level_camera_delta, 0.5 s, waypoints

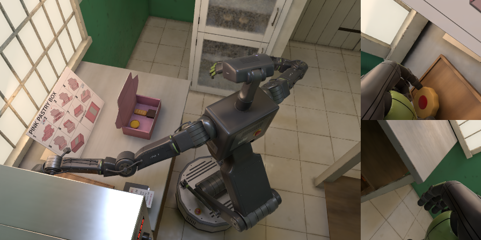R 291 1213 1159, -2 96 28, -100 -1 -4, 60, tips 15 9 124, 21 84 125, 4 84 125, -13 85 122, -27 87 109. L -585 1244 487, -9 97 -23, 93 0 -36, 32, tips 15 -14 124, 15 -79 125, 6 -44 70, -10 -40 61, -21 -39 56. Base. Camera 2075, 4 83 56, 100 -4 0

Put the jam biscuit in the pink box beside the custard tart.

R501501500500500500501t500500500i500500500m500501500r500500500l500501500 L500488500500501499486t500495499i500505499m500500498r500499499l500499498 B500500500
